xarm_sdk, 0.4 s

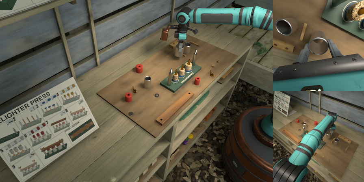R 809 -57 115, 0 0 -100, -35 94 0, 55. Camera 514 1213 960, 31 -64 -70, -90 -44 0
arm.set_servo_cartesian([809.0, -56.5, 114.8, -180.0, -0.2, -159.5])
arm.set_gripper_position(425)

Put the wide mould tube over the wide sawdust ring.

arm.set_servo_cartesian([748.1, 7.1, 185.1, -179.9, -0.1, -159.5])
arm.set_gripper_position(348)
